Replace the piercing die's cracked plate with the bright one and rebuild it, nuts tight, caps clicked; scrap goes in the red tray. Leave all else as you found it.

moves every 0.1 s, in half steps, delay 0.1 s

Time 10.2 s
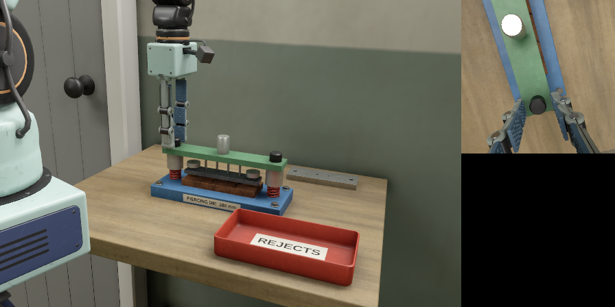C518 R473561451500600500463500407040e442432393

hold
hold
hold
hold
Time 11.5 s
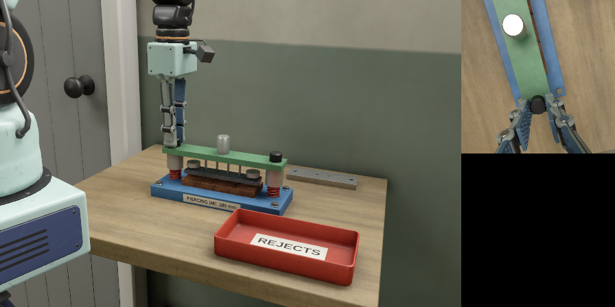C518 R473561451500600500464500407023e442432393

R499458498
R494460502
R471486507
R443518511
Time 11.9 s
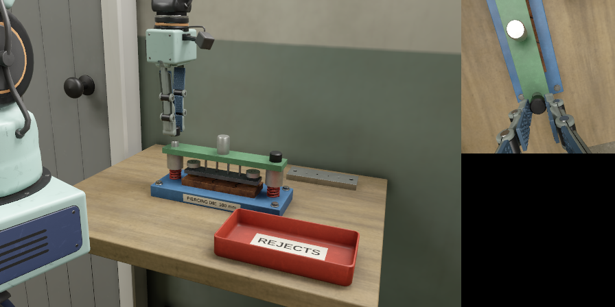C518 R472553451500600500464500407023e440430388

R431552513
R433576514
R445590510
R455592509
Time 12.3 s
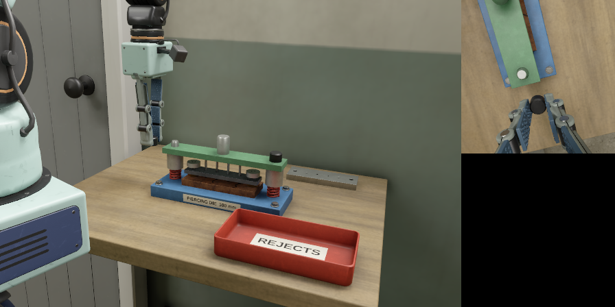C518 R457566454500600499464499407023e438434398

R470582505
R484566503
R496544499
R500526500
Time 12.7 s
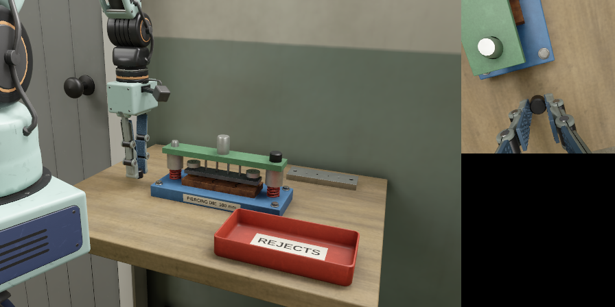C518 R452583455500600499464499407023e438440409

R500512500
hold
hold
R500502500500500500517
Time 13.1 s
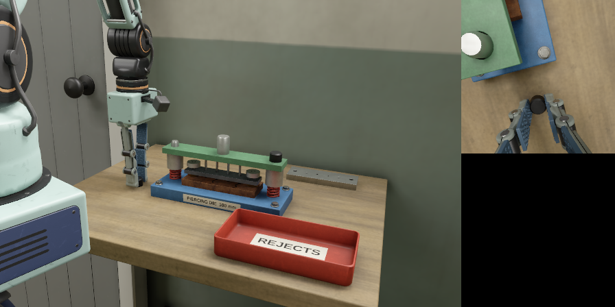C518 R452585455500600500464500407023e438441409

hold
hold
hold
hold
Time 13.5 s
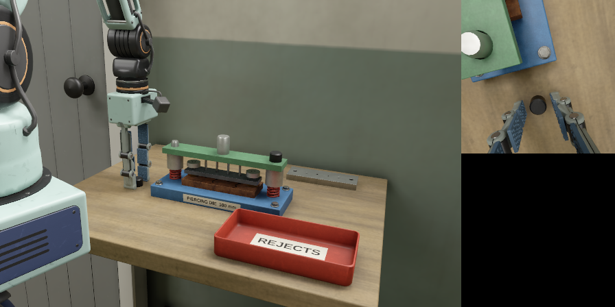C518 R452585455500600500464500407040e438441410

hold
R500492500
R500476500
R504456499
R510438499
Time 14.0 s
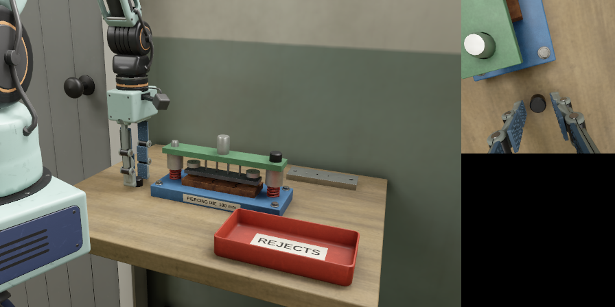C518 R452582455500600500464500407040e438438406

R522424497
R543416496
R560418490
R572428489
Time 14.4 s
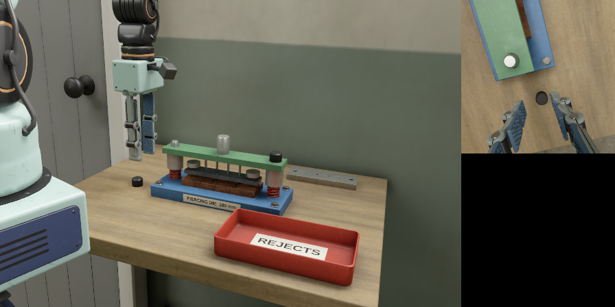C518 R459565454500600500464500407040e438432393

R583438483
R588448480
R593460476
R596470473
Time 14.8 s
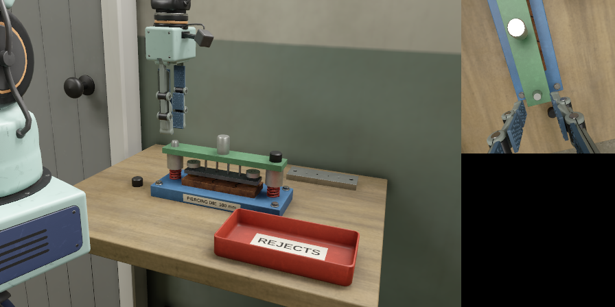C518 R477551450499600500464500407040e442430387

R600480470
R600490466
R597498462
R597506460
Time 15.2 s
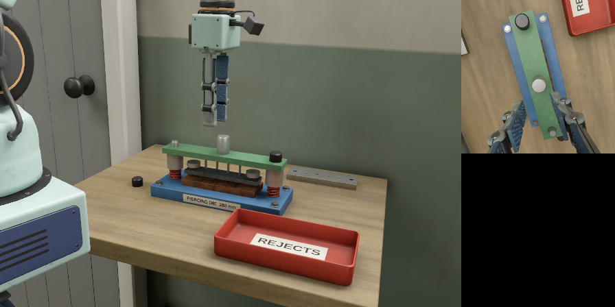C518 R499548443499600500464500407040e450432388

R590514460
R580520461
R564522468
R545520476
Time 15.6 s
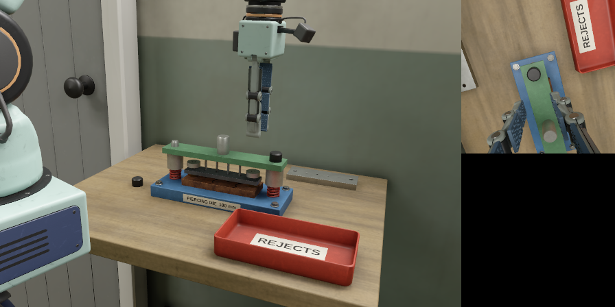C518 R518551434499600500464500407040e458435390

R525516484
R508506493
hold
hold
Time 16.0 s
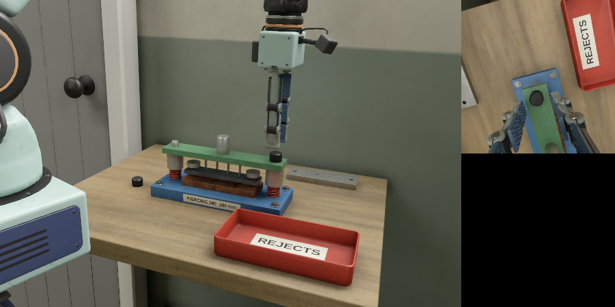C518 R523553431500600500464500407040e460436391

hold
R503516503
R504532505499502498500
R503534503
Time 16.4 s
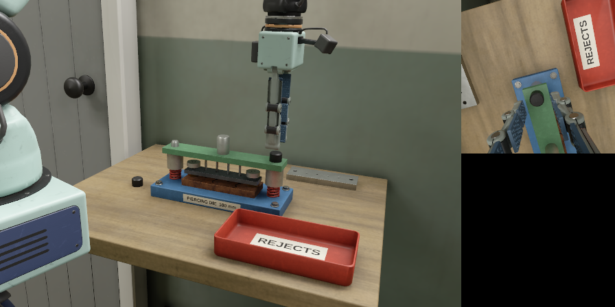C518 R523556432500600500464500407040e462437393

R500524500
R500514500500500500500
R500508500
R500504500
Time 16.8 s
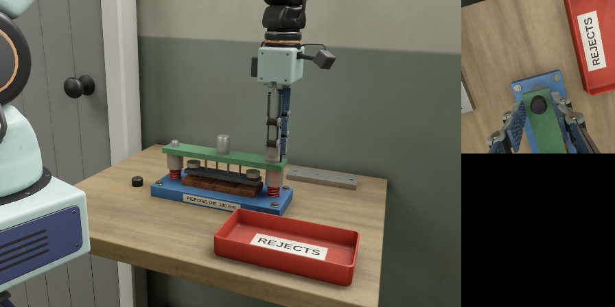C518 R523560432500600500463500407040e463439394

hold
R500500500500500500460
hold
hold
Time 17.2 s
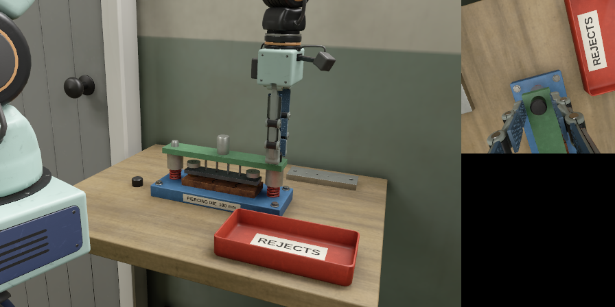C518 R523561432500600500463500407034e463439394

hold
hold
hold
hold
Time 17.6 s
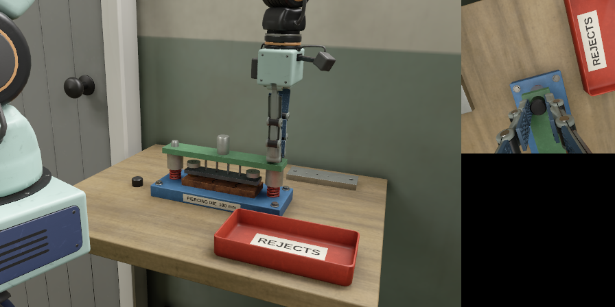C518 R523561432500600500463500407023e463439394

hold
R500488500
R500476500
R500458500
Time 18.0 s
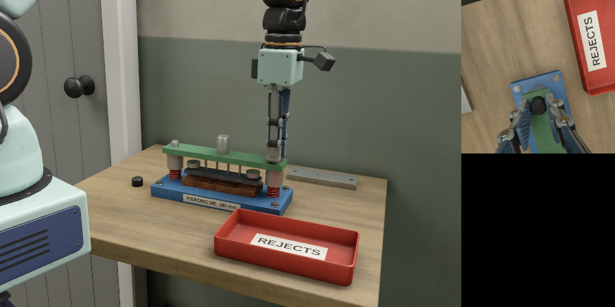C518 R523559432500600500463500407023e462438393

R503456497
R526482490
R551512481
R556552477
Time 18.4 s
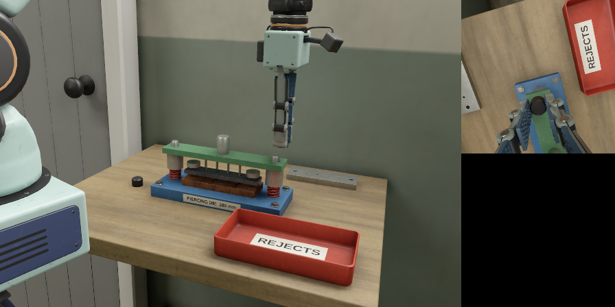C518 R529555430500600500463500407023e464438392

R551580481
R538594487
R526596490
R515582493
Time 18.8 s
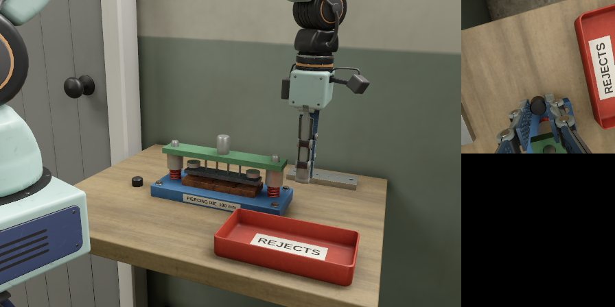C518 R538574427500600500463500407023e476448398

R505566496
R500546500
R500528500
R500512500
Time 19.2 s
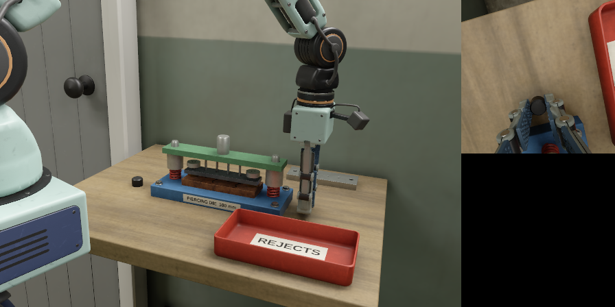C518 R538585426501600500463500407023e481453401

hold
hold
R500502500501500502517
hold
hold
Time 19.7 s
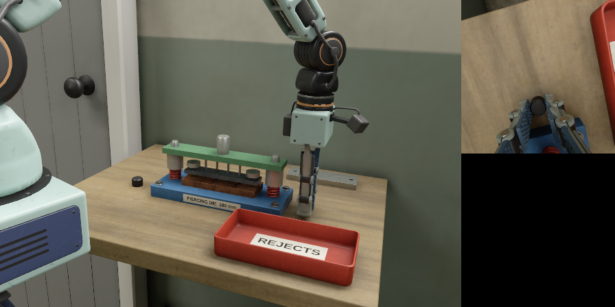C518 R538585426500600500463500407026e481454400

hold
hold
hold
R500490500
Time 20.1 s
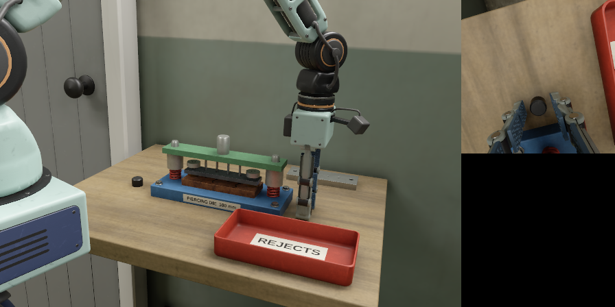C518 R538585426500600500463500407040e481454401

R500476500
R498456501499500498520
R494436502
R485418505
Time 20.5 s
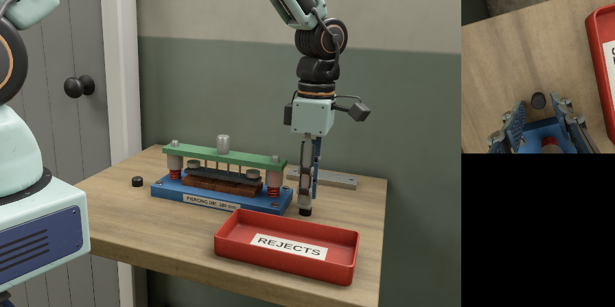C518 R538576426501600500463500407049e477449398

R473404508
R458402515
R446406521
R433422527
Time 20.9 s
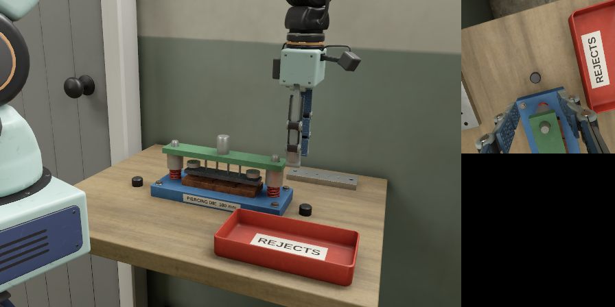C518 R529555429501600500464501407060e464438392

R419436531
R410460533
R403488538
R412518535
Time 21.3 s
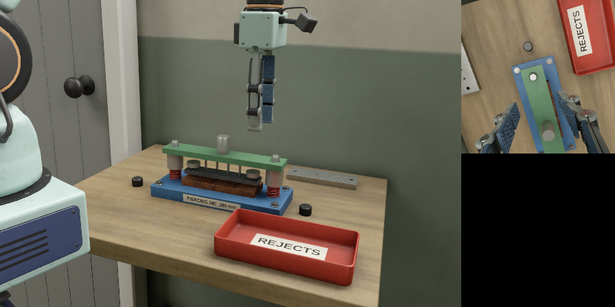C518 R510546437501600500463500407060e451432387

R427542528
R451550519
R474548510
R489534505
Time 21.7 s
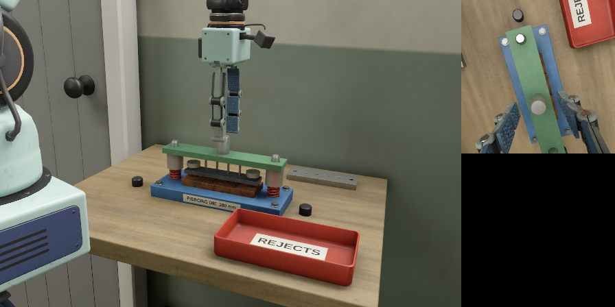C518 R498556441501600499463500407060e449433391

R497514503
hold
hold
R502516499
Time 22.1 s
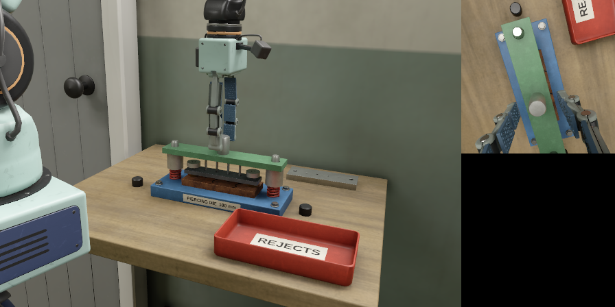C518 R498558441501600500463500407060e450433392

R502532499501498502500
R502534499
R502526499
R500520500
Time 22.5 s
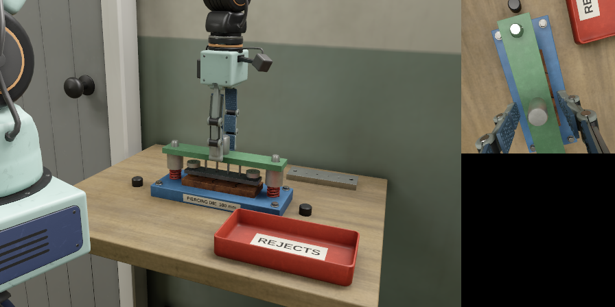C518 R498564441500600500464500407060e452435395

R500516500
R500512500
R500508500
hold
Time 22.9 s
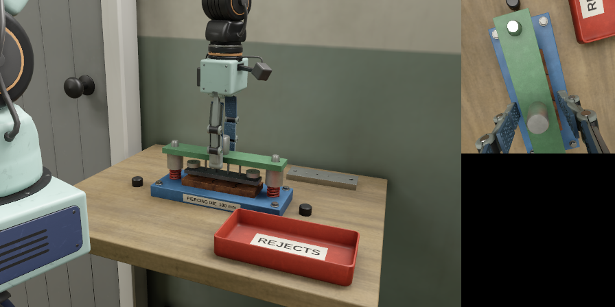C518 R498567441500600500464500407060e453436396

hold
R500500500500500500460
R500500500500500500460
R500500500500500500460
R500500500500500500460
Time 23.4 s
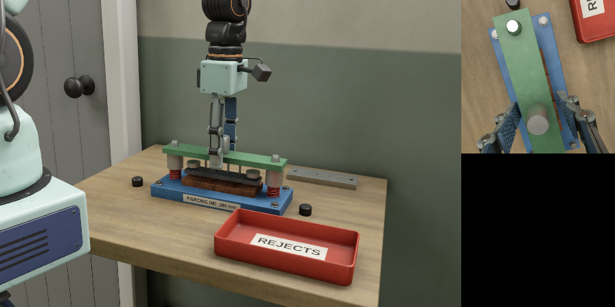C518 R498567441500600500464500407048e453436396

R499500498500500500460
R499500498500500500490
R500500500500500500490
R500500500500500500490
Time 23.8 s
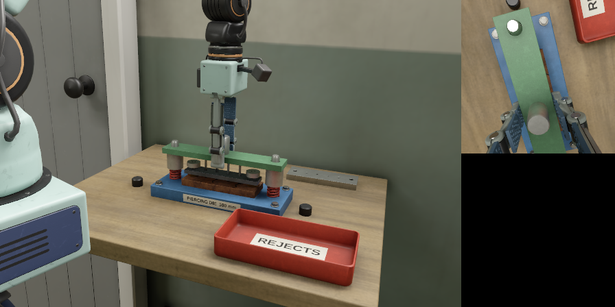C518 R498567441500600500464500407043e453436396

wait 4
R499492498
R499482498
R500468500
R500456500
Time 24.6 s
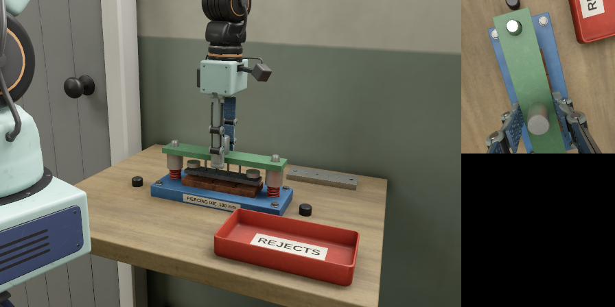C518 R498566441499600500464499407043e453436395

R500438500
R500432500
R500434500
R497440497
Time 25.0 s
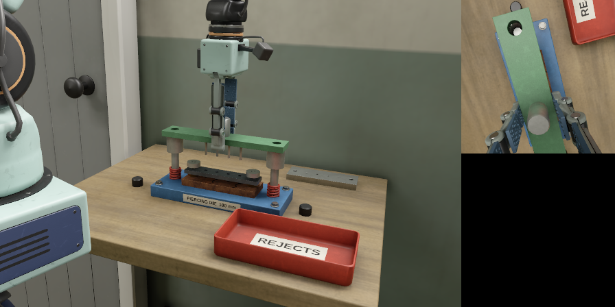C518 R498555441500600500464500407043e449432389

R473456481
R447482464
R434514453
R436536454
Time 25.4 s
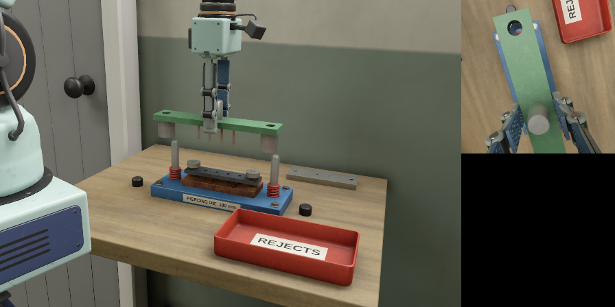C518 R491550436500600500464500407043e443428381

R439554456
R442560459
R447562462
R452564466
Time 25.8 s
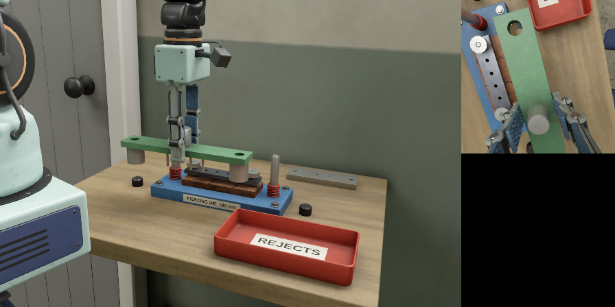C518 R478564427500600500464500407043e442428381

R465556475
R479544485
R491530492
R499516496
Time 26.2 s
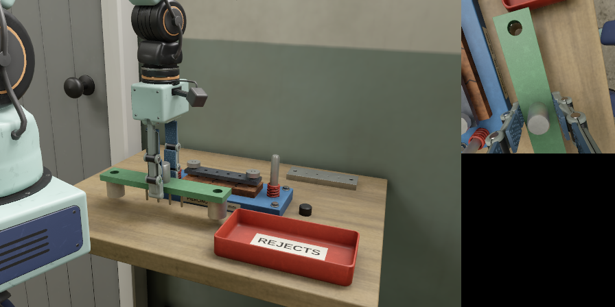C518 R471578422500600500464500407043e445431389

R500502500
hold
hold
R500502500502500499517
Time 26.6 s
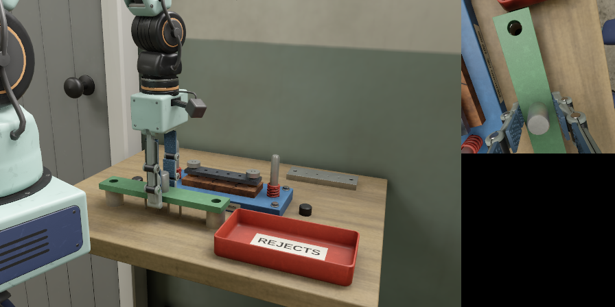C518 R471580422500600499464499407043e446432390

hold
hold
hold
hold
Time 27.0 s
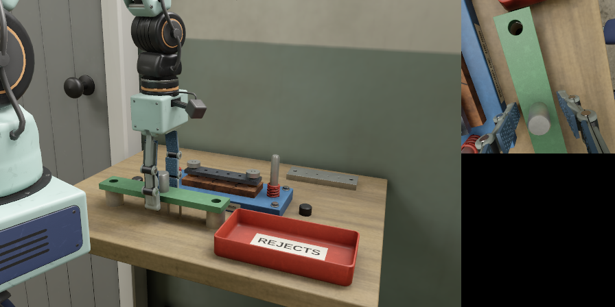C518 R471580422500600500464500407060e446432390

hold
R499496498
R499486498
R500476500
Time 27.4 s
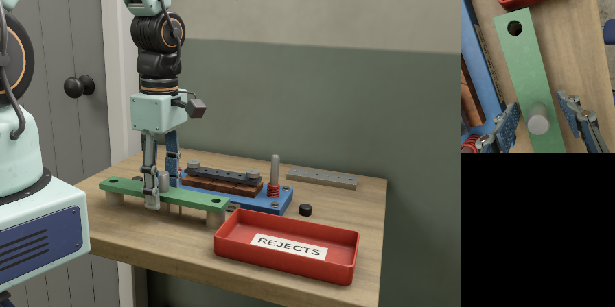C518 R471578422500600500464500407060e445431389

R500470500
R500466500500506500479
R501464502500518500500
R501460504498528501500
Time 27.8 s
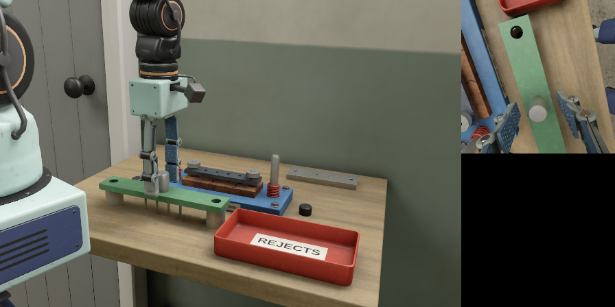C518 R471571422500600501458500409050e441428382

R504452507498532501500
R508450512500534500500
R512452519500536500500
R515464529500536500500
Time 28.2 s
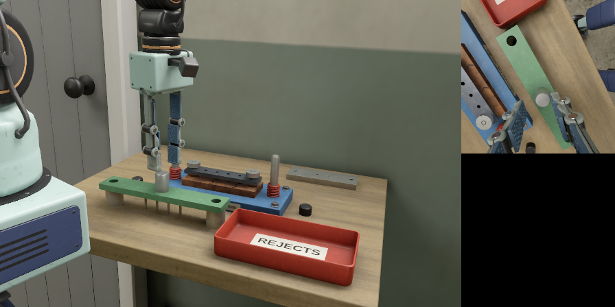C518 R473561425500600500436500423039e438426376

R520476540500538500500
R524490545500536500500
R525504547500536500500
R524514545500536500500
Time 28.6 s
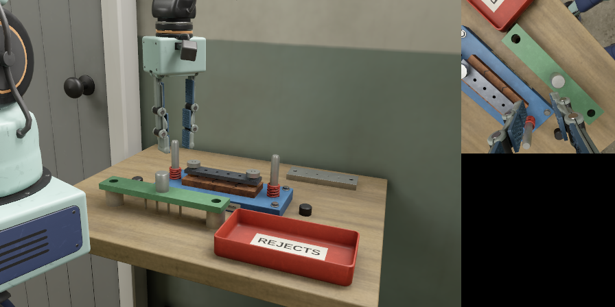C518 R477558434500600500417500444039e440428382

R524520545500536500500
R523520541502536499500
R519520536501536498500
R515518529501532498500
